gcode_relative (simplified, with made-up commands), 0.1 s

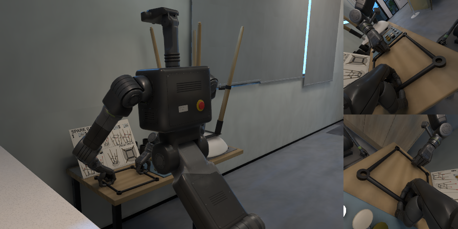R 446 -160 546, 0 -1 -100, 3 100 -1, 1, tips 18 35 106, 19 59 107, 6 43 75, -10 40 67, -22 39 60. L 453 82 546, 0 0 -100, 4 100 0, 6, tips 17 -28 106, 19 -54 108, 6 -43 74, -10 -40 66, -21 -39 60. Base. Camera -881 851 1266, 71 -67 -21, -68 -73 0

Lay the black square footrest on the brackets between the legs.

T1 G91 G1 X0.0 Y0.0 Z0.0 A0.0 B0.0 C0.0 S0.0
T1 M100 (thumb) 0.5 8.7 -5.2
T1 M100 (index) 1.6 -7.5 -5.6
T1 M100 (middle) 0.0 0.0 -1.0
T1 M100 (ring) 0.0 0.0 -1.0
T1 M100 (little) 0.4 0.0 -1.0
T2 G91 G1 X0.0 Y0.0 Z0.0 A0.0 B0.0 C0.0 S0.0
T2 M100 (thumb) 0.6 -8.5 -4.7
T2 M100 (index) 1.6 7.6 -5.6
T2 M100 (middle) 0.0 0.1 -1.6
T2 M100 (ring) 0.0 0.0 -1.5
T2 M100 (little) 0.1 -0.7 -2.0
